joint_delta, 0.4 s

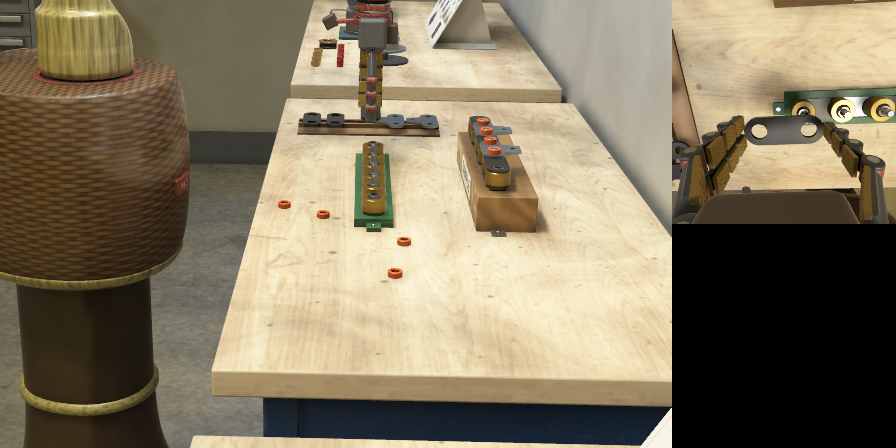R joints -34 19 33 96 2 31 20, 471 307 105, -1 2 -100, 21 -98 -2, 100. Torso joints 328. Base. Camera 891 -1743 623, -22 92 -34, 97 23 1

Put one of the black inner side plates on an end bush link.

R561500520515484462458492 B500500500
